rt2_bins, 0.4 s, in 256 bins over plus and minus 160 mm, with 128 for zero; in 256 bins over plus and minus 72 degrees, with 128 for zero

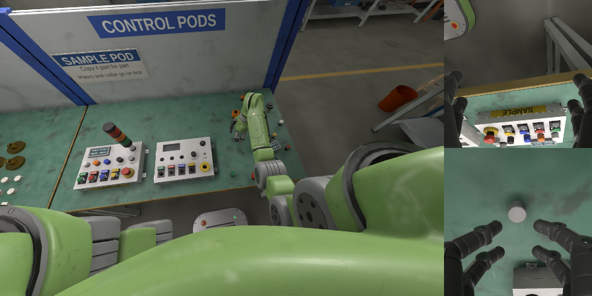R 535 -163 55, 2 25 -97, -100 4 0, 36, tips 18 -26 146, 18 27 146, -18 26 147, -18 -26 146. L 151 576 124, 31 -9 -95, 28 96 0, 126, tips 18 74 147, 18 -74 147, -18 -74 147, -18 74 147. Base. Head -10 62. Camera 95 -10 767, 46 -8 -88, -18 -98 0

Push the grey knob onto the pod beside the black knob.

0 129 129 112 128 128 128 182 128 128 128 128 128 128 128 128 128 128 128 128 128 128 128 128 128 128 0 128 128 128 128 128 128 128 128 128 128 128 128 128 128 128 128 128
